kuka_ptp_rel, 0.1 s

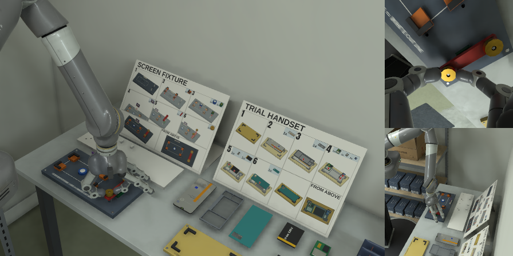R joints -13 60 -37 125 79 36 -51, 425 -157 48, 0 0 -100, 59 -81 0, 23, tips 0 -25 158, 30 125 157, 0 21 160, -30 124 157. Torso joints 905. Base. Camera -378 -623 964, 79 21 -58, 31 -95 8

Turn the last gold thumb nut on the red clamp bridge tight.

PTP_REL {A1 -0.47, A2 0.28, A3 -0.53, A4 0.09, A5 0.23, A6 0.60, A7 5.87}
GRIP(10.6)
SET_thumb({thumb_x 0.0, thumb_y 5.0, thumb_z -2.6})
SET_index({index_x 0.0, index_y -3.0, index_z 2.5})
SET_middle({middle_x 0.0, middle_y -6.3, middle_z -3.3})
SET_ring({ring_x 0.0, ring_y -3.5, ring_z 3.0})
